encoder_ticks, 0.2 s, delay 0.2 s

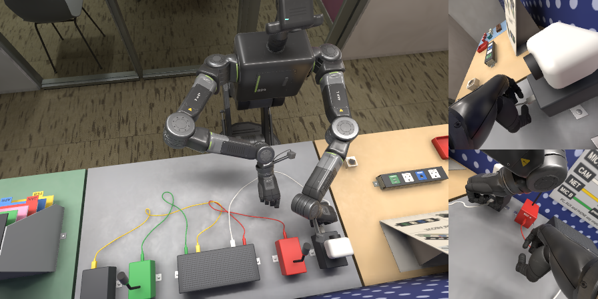R joints 104 33 -111 114 -137 63 -79, 516 -62 885, 11 15 -98, 99 0 11, 4, tips 17 33 106, 18 61 108, 6 43 74, -10 40 66, -21 39 60. L joints 90 -3 -98 40 -121 103 -44, 637 109 854, 15 4 -99, 3 -100 -3, 7, tips 17 -31 107, 18 -63 108, 6 -43 73, -10 -41 64, -21 -40 58. Torso joints 241. Base. Camera 747 -310 1851, -44 8 -90, 14 99 2
3235,2423,780,3348,490,2766,1154,4,17,33,106,18,61,108,6,43,74,-10,40,66,-21,39,60,3073,2017,934,2505,676,3224,1551,7,17,-31,107,18,-63,108,6,-43,73,-10,-41,64,-21,-40,58,241,0,0,2048

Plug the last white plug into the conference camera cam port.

3235,2423,780,3348,491,2766,1154,4,17,32,106,18,61,108,6,43,75,-10,41,66,-21,39,60,3080,2026,937,2526,680,3235,1558,8,18,-31,106,17,-63,108,6,-43,74,-10,-40,66,-21,-39,59,241,0,0,2048
